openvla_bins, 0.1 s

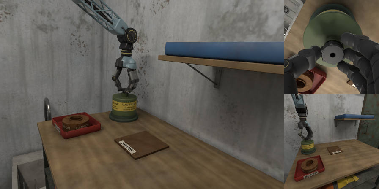R -98 -37 986, -7 97 23, 93 15 -32, 39, tips 0 -30 176, 30 24 178, 0 32 179, -30 23 177. Camera 379, 6 -97 -24

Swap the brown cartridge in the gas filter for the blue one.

128 128 128 125 161 136 40 128 128 128 128 128 128 128 128 128 128 128 128
